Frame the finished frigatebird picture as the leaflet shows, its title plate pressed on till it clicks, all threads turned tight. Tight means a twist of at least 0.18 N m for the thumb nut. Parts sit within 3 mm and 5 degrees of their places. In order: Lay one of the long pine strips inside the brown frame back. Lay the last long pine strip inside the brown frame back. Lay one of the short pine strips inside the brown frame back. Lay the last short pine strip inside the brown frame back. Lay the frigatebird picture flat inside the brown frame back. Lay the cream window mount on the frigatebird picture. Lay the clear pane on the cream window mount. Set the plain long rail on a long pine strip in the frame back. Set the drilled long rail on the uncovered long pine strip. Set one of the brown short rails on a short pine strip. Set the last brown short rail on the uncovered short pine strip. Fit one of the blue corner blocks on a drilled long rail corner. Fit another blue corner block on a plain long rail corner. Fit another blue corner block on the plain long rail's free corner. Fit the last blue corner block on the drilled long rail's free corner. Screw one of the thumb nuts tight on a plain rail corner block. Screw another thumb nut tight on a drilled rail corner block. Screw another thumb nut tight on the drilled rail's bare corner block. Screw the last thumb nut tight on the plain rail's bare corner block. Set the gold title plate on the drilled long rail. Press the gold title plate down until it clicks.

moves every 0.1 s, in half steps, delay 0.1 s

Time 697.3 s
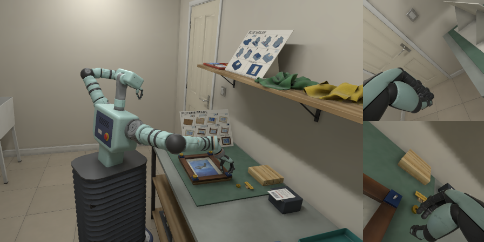C519 R572675550500600500600500500022t513522605i520556606m506557605e499612497 L418619725501600501423501436000t512464604i520459605m506457605e333570679

B496483508
B498491504
hold
hold
hold
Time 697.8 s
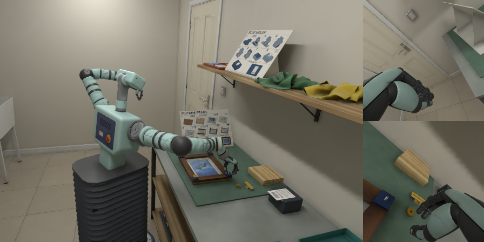C519 R575675549500600500600500502022t513522605i520556606m506557605e502612495 L418620722501600500424501435000t512464604i520459605m506457605e334570674

hold
hold
hold
hold
hold
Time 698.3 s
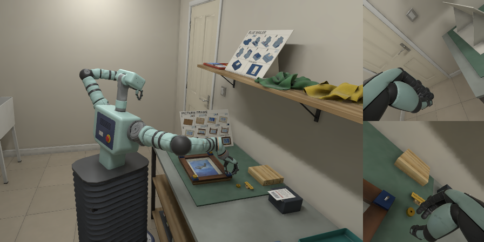C519 R575675548500600500600500502022t513522605i520556606m506557605e502612494 L418619721501600500424501435000t512464604i520459605m506457605e334570673

R502498500500490500500t500499500i500502500m500501500
R508500498500480500500t500493500i500507500m500507500
R512502496500474500500
R516502496500468500500
R518502496500466500500
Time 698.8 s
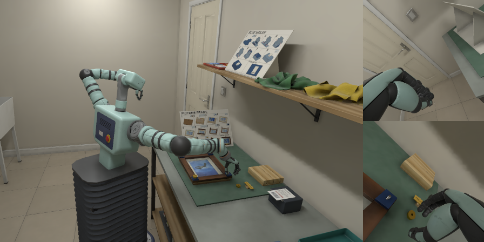C519 R578676548500600500598500521034t513516605i520563606m506563605e502613494 L418620722501600500424501435000t512464604i520459605m506457605e334570673

R516504496500466500500
R516502498500466498500
R516502498500466498500
R516502496500466500500
R518502496500464500500
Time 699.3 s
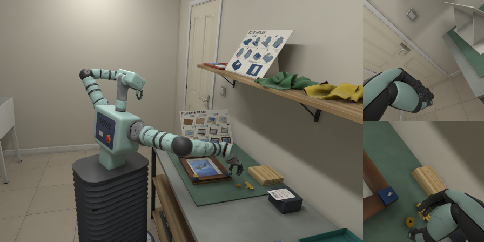C519 R583678548500600500586500551036t513515605i520563606m506564605e504614496 L418620722501600500424501435000t512464604i520459605m506457605e334570673

R518502494500464498500
R518502496500466498500
R516502498500466500500
R514502498500466500500
R512502498500472500500
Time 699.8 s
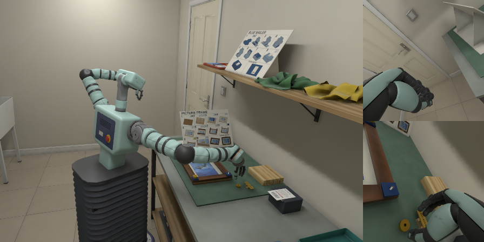C519 R588680547500600501565500576036t513515605i520563606m506564605e508627499 L418619722501600500424501435000t512464604i520459605m506457605e334570673

R508500500498480498500
R502498500498490498500
hold
R496496498500500500500
hold
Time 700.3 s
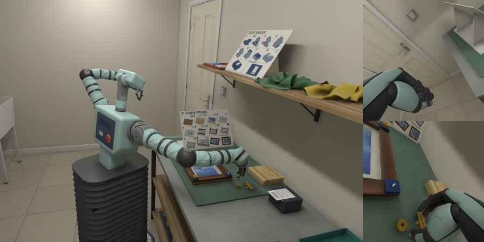C519 R590680547500600500557500582036t513515605i520563606m506564605e510631501 L418619722501600500424501435000t512464604i520459605m506457605e334570673

R498500500
R498520504
R498540506
R498546506
R498546504
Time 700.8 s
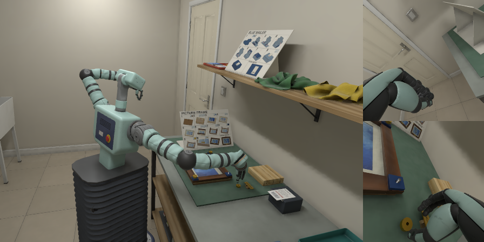C519 R590688548500600500557500582036t513515605i520563606m506564605e510636502 L418620722501600500424501435000t512464604i520459605m506457605e334570673

R498540502e502522508
R498532502
R496516500
R496502500
hold
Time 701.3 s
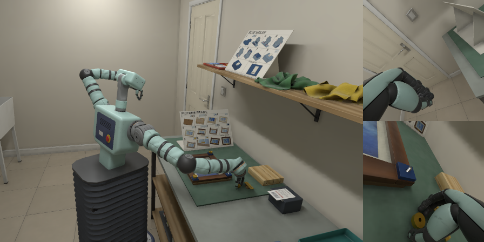C519 R590696548500600500557500582036t513515605i520563606m506564605e511640503 L418619722501600500424501435000t512464604i520459605m506457605e334570673

R498496500
Rt500504500i500495500m500497500
Rt500506500i500493500m500495500
Rm500495500
Rt500505500i500494500m500495500
Rt500504500m500495500
Rt500504499i499496499m500498499
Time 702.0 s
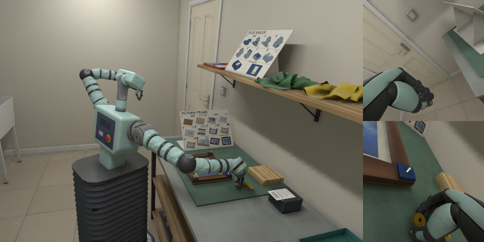C519 R590695548500600500557500582023t513521605i520556606m506558605e511640503 L418620722501600500424501435000t512464604i520459605m506457605e334570673

Rt501508498i499495498m500498499
Rt501509498i499494498m500498499
Rt501509498m500496499
Ri499494499
hold
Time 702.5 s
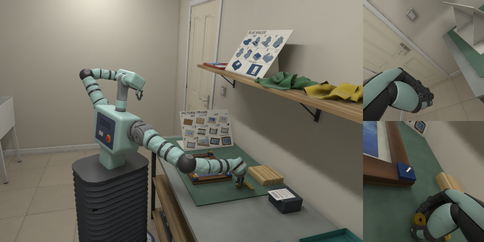C519 R590696548500600500557500582019t513523604i520555605m506556605e511640503 L418620722501600500424501435000t512464604i520459605m506457605e334570673

Rt501509498
hold
R498492500t501510497i499493498
R498466500
R498436500
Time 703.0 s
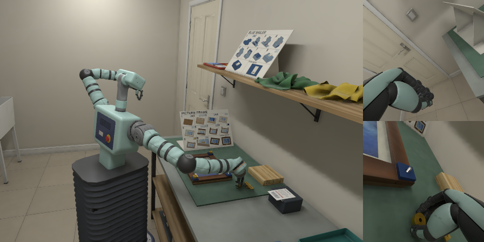C519 R590695548500600500557500582019t513523604i520554606m506555605e511638503 L418620722501600500424501435000t512464604i520459605m506457605e334570673

R496412502500494500500
R492404506500488502500
R490432510500476500500
R488470514500466500500
R488490516500464500500
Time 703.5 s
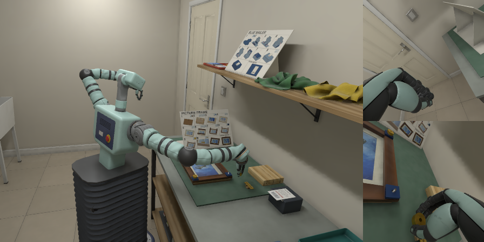C519 R588676550500600500546500589019t513523604i520554606m506555605e512631503 L418620722501600500424501435000t512464604i520459605m506457605e334570673

R488496516500462500500
R488496516500462500500
R486498516500462500500
R486498516500462500500
R486498516500462500500
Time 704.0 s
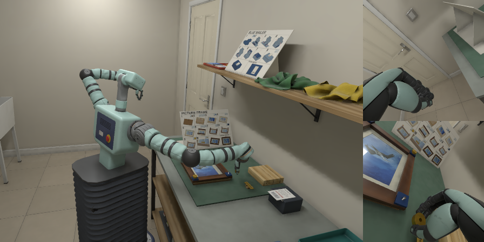C519 R586676554500600500512500599019t513523604i520554606m506555605e517635510 L418619722501600500424501435000t512464604i520459605m506457605e334570673

R488496518500464500500
R488496518500464502500
R486496516500462502500
R486496516500462500500
R486498516500464498500
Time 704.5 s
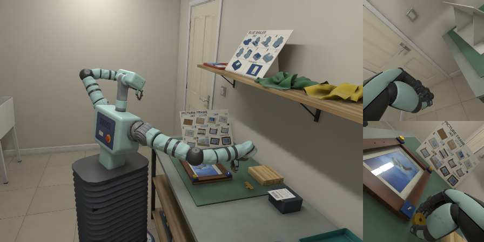C519 R583676559500600500476500597019t513523604i520554606m506555605e522637519 L418620722501600500424501435000t512464604i520459605m506457605e334570673

R488498516500464500500
R488496516500462500500
R486496518498462500500
R486498518498462500500
R488496516500464500500
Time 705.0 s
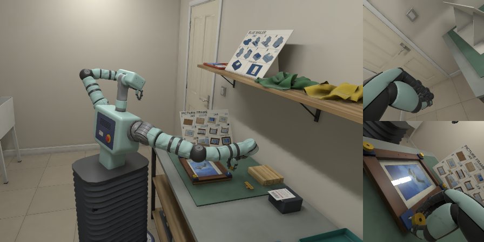C519 R580676563500600500443500582019t513523604i520554606m506555605e526637529 L418620722501600500424501435000t512464604i520459605m506457605e334570673

R488496512500472500500
R490496508500478500500
R494496504500488500500
hold
hold
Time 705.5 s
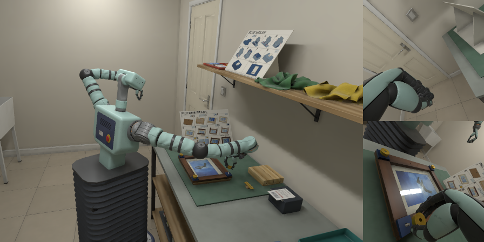C519 R578676566500600500427500569019t513523604i520554606m506555605e528636534 L418620722501600500424501435000t512464604i520459605m506457605e334570673

R496512500
R494526502502500498500
R494524502
R496516500
R498510498
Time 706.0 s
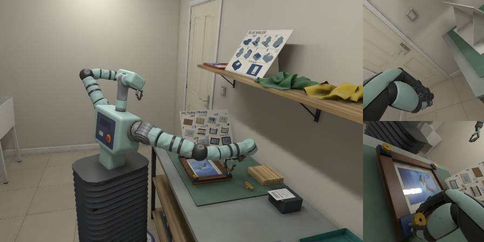C519 R578681566500600501427500569019t513523604i520554606m506555605e527639533 L418620722501600500424501435000t512464604i520459605m506457605e334570673

R496504500
hold
R496498500
R496498498
hold
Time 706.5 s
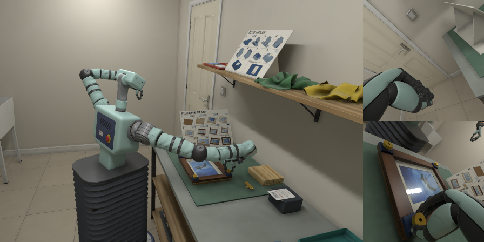C519 R578683566500600501428500569019t513523604i520554606m506555605e527640533 L418620722501600500424501435000t512464604i520459605m506457605e334570673

R500496498
R502496500
R500498502
R498498502
R496498500
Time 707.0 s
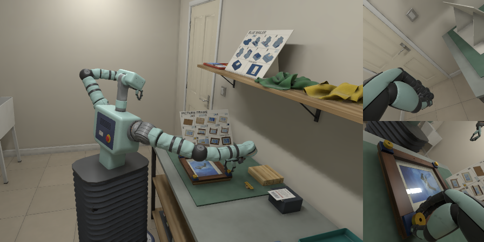C519 R578683566500600501428500569019t513523604i520554606m506555605e527640534 L418620722501600500424501435000t512464604i520459605m506457605e334570673

hold
R496498498
hold
hold
hold
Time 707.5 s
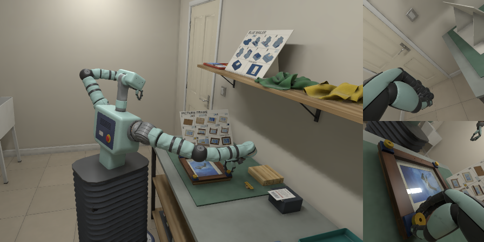C519 R578684566500600501428500569019t513523604i520554606m506555605e527640534 L418620722501600500424501435000t512464604i520459605m506457605e334570673

R498500502498500500500
R498502502
R498500502
hold
R496498500
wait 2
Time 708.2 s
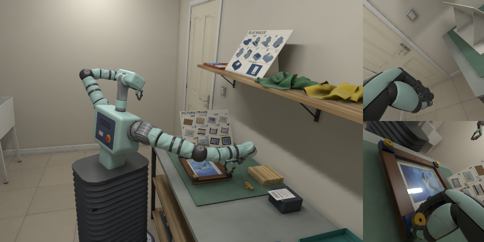C519 R578684566500600500428500569019t513523604i520554605m506555605e527641534 L418619722501600500424501435000t512464604i520459605m506457605e334570673

R498496500500508500500
R498496500500520500500t500510498i499494498
R498498500500542500500
R498498500500564500500
R498498500500584500500t500509498i499495499m500498500
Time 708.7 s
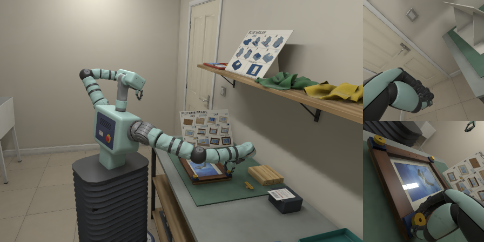C519 R578684566500600500446500584019t512523604i520554605m506555605e523642525 L418620722501600500424501435000t512464604i520459605m506457605e334570673

R498498500500598500500t501508498
R498498500502604498500i499496499m500499500
R498498500502606498500t502506499
R498498500502606500500t503505499i499497499m500500499
R498498500502604500500t503503500
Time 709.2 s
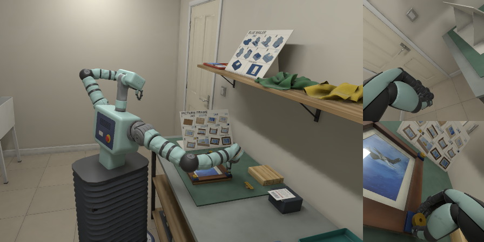C519 R578684566500600499536501593019t511523604i521554606m506555605e511636503 L418619722501600500424501435000t512464604i520459605m506457605e334570673

R498498500502602498500
R496498500500600500500t503506499i499496499m499498500
R496498500500600500500t503510498i499495499m499497500
R498498498500604498500
R500496496500606498500t501508498i499495499m500495499
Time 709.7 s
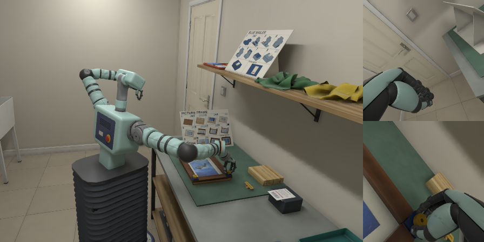C519 R577685567499600500597501525018t513525604i520554605m505557605e512625503 L418620722501600500424501435000t512464604i520459605m506457605e334570673

R500496496500606498500t500504499m500497499
R500496498500600498500t500502499i499496499
R500496498498590500500t500501499i499497499m500498499
R498496498498564500500i500498499m500499499
R496496498498534498500t500501500i500499500m500499500
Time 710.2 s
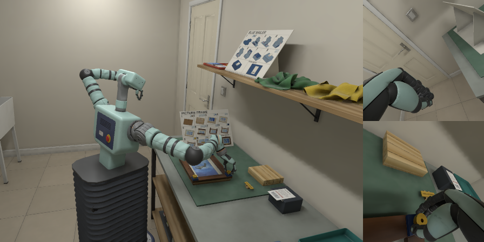C519 R578685567500600500579500439019t513524604i520553605m505557605e521636517 L418620722501600500424501435000t512464604i520459605m506457605e334570673

R496496498500508500500m500499500
R496496498500488500500t500500501i500501500m500500501
R496496498500462500500t500499500m500501500
R498496498500438500500t500498500i500502500m500502500
R498498498500416500500t500497500i499502500m500503500
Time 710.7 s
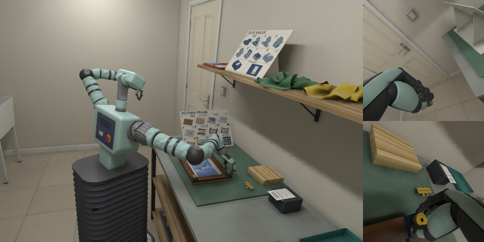C519 R578684567500600500586500448021t513523605i521555606m505558606e519634513 L418620722501600500424501435000t512464604i520459605m506457605e334570673

R498498498500402500500t500497500i499502500m500502500e463466443
R498496500502396500500m500500499
R498496500502394500500t500499500i500503500
R498496500502396500500
R500494498502398500500e490506488
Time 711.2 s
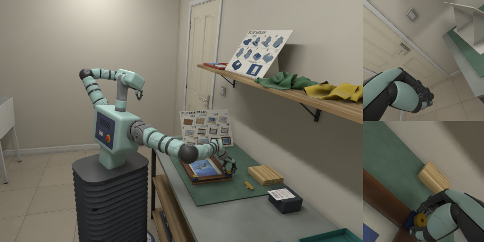C519 R577685567499600499593501538026t513520604i520558606m505559605e510624501 L418620722501600500424501435000t512464604i520459605m506457605e334570673

R502494498502398500500
R502496498502398500500
R500496500502394498500t499500500
R498496500502394498500
R496496502500394500500
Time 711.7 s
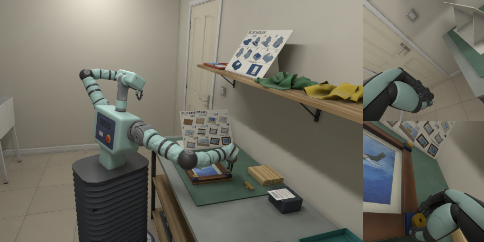C519 R578685566500600500521500598027t513519605i520559606m505559605e514639508 L418619721501600500424501435000t512464604i520459605m506457605e334570673

R496496502498394500500
R498496502498400500500
R498496500498410500500i500497500m500499501
R498494498498434500500t500502499i500498499m501500500
R498492498498462498500t501506499i500497499m500498499
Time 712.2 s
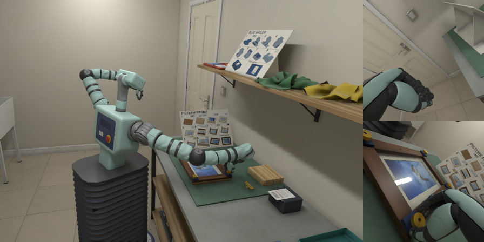C519 R578685567500600501436499577027t513519605i520558606m505559605e526641531 L418620722501600500424501435000t512464604i520459605m506457605e334570673

R496492498496488498500t501510498i499496499m500497499
R496494498496510500500t501510498m500497499
R496496498498536500500m500497499
R496496500500562500500t501509498i500497499
R496494500500584500500
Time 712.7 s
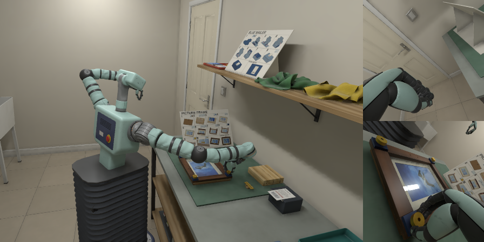C519 R578684567500600500442500582021t512522604i519555605m505555604e524641525 L418619722501600500424501435000t512464604i520459605m506457605e334570673

R496494498498598500500t503509498m500499500
R496494498500604498500i500498500
R494494500500606498500t505509499
R496496502500608498500i499496499m500499500
R496496504502608498500
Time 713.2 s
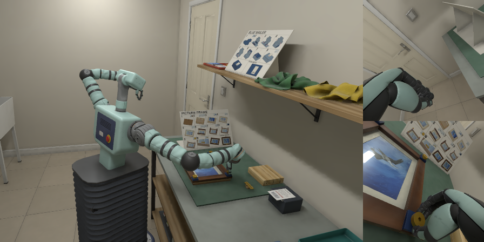C519 R578684566500600498531502595018t510524604i520555605m505555604e512633503 L418619721501600500424501435000t512464604i520459605m506457605e334570673

R494496504502602498500t505509498i499495499m500498500e490416482
R494498506502596500500
R494498506502598500500
R496496504502602498500
R498496502500606496500t505508498
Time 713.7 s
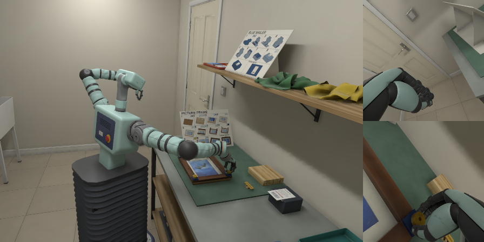C519 R577684566498600499595502530018t511524604i520555605m505554604e512622503 L418620722501600500424501435000t512464604i520459605m506457605e334570674

R500496502500606496500
R500496502500602496500
R500496502498594498500
R500494504498572498500
R500494502498544498500
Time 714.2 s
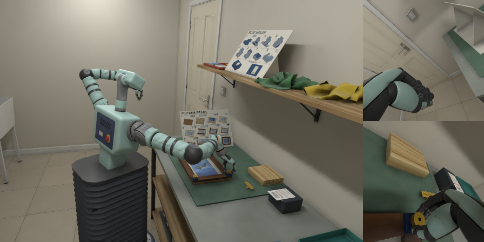C519 R577684566499600500582501443018t512524604i520555605m505554604e521634516 L418620722501600500424501435000t512464604i520459605m506457605e334570673

R500496500500522498500
hold
hold
hold
Rt504506499i500496499m500500499
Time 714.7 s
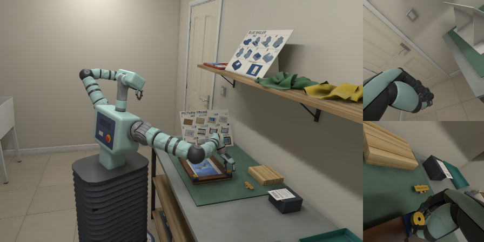C519 R577684567500600500573500432018t512524604i520555605m505554604e522635518 L418619722501600500424501435000t512464604i520459605m506457605e334570673

R500496500500494498500t502503500i500498500m499500500
R500494498500482498500t500499500i500501500m500500501
R500496498500460500500m500501500
R498496500500436500500t500499500i500502500m501502500
R498496498500416500500t500498500i500502500m500503500
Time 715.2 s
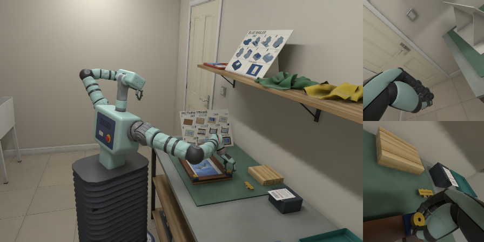C519 R578684567500600500590500456022t512522605i520557605m505555604e519632512 L418620722501600500424501435000t512464604i520459605m506457605e334570673

R498496498500402500500i500502500
R498496498502394500500
R496498500502394502500m500501500e471456466 Le502500502
R498496500500398500500m500501500
R500496500502402500500
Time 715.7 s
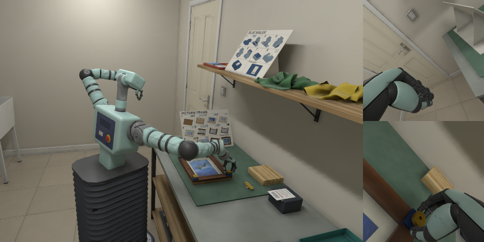C519 R577684566499600499588501548026t512520605i520560605m505558605e511620502 L418620722501600500424501435000t512464604i520459605m506457605e334570673

R500496498502404500500
R500496498500398498500
R498496500502394498500m500501500
R496498502502392500500
R496498502500394500500
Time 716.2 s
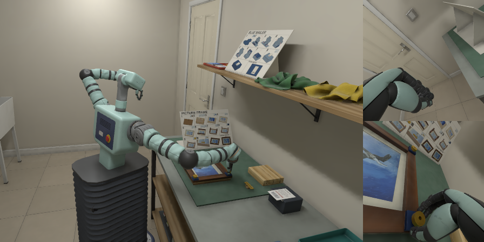C519 R578684566500600500512500599027t512520605i520559605m505559605e515638508 L418619721501600500424501435000t512464604i520459605m506457605e334570673

R496496502498394500500
R496494500498400500500
R496494500498410500500t501502500i500498500m500499501
R498494500498434498500t501504500i500496500m500496501
R498494498496462498500t501502500i500499500m501500500
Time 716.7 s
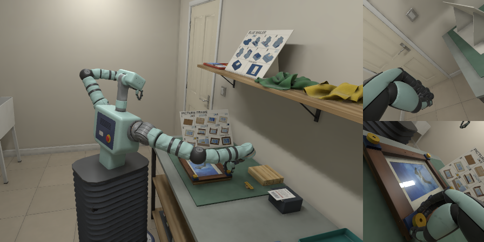C519 R578684567500600501433499574024t513521605i520558605m505558606e526640531 L418620722501600500424501435000t512464604i520459605m506457605e334570673

R496494496496490500500t500506499i500498499m500499499
R496494498498510500500t500509497i500497499m500498498
R498496498498536500500t500510498
R498496500500562500500t501508498
R496496500500582500500i499497500m500497500
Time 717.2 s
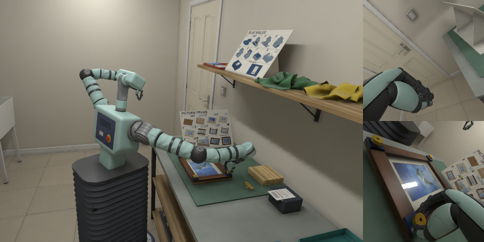C519 R578684567500600500449500586019t512525604i520556605m505557604e524640525 L418619722501600500424501435000t512464604i520459605m506457605e334570673

R496496498500596498500
R498496498500604498500t501507498i499496499m500496499
R498496500502606498500
R500498498502606498500m500495498
R500498498500604500500
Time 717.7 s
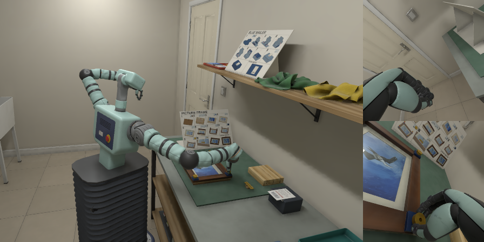C519 R577684567500600499541501591019t513525604i520556605m506557605e512631503 L418620722501600500424501435000t512464604i520459605m506457605e334570673

R500498498500600500500
R498498498502594500500
R498498498502594500500
R500498496500600498500
R500496494498606496500
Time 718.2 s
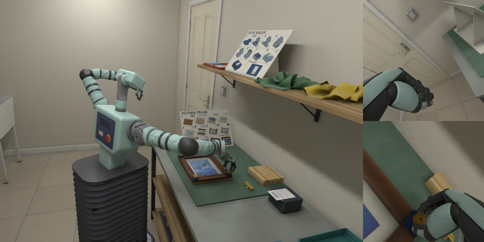C519 R577684567499600500597501522018t513525604i520556605m506557605e512620503 L418620722501600500424501435000t512464604i520459605m506457605e334570673

R500496494498606498500
R500496498500602498500
R500496498500594498500
R500496498498574500500
R500496498498546500500
